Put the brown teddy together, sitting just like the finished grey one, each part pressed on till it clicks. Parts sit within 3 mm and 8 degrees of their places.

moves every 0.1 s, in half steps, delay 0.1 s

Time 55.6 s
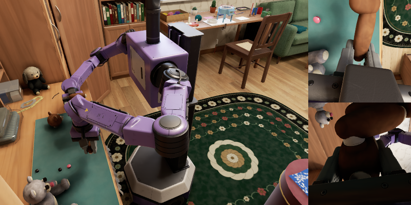C537 R418646425540499408592502540056e418641556 L439660385500600500600500499023e511598343

L450348620500620500500e395428549
L448358626500620500500e390432561
L446384629500614500500e387446571
L447414624502602499500
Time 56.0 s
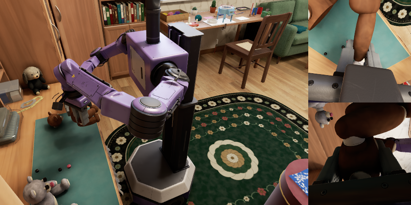C537 R418646425540499408592502540056e418641556 L431636403500600499580500440023e495587350

L456450605502580499500
L468476579502556499500
L480494547502532501500
hold
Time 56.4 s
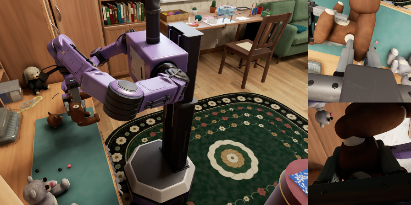C537 R418646425540499408592502540056e418641556 L423624421500600499541499409023e479582361

hold
L501502502500502500500
hold
hold
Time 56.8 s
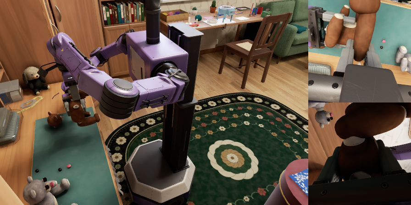C537 R418646425540499408592502540056e418641556 L423624423500600500537500407023e478583361

L498514499
L493526496
L488544495
L486554494501500502500e492532494
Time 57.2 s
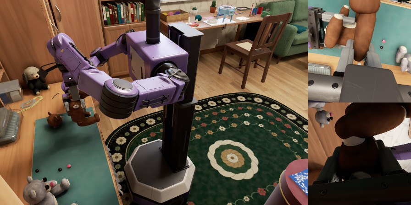C537 R418646425540499408592502540056e418641556 L422626423500600500537500407023e478583361

L488552495
L493542498
L498528499501500502490
L500520500500500500490
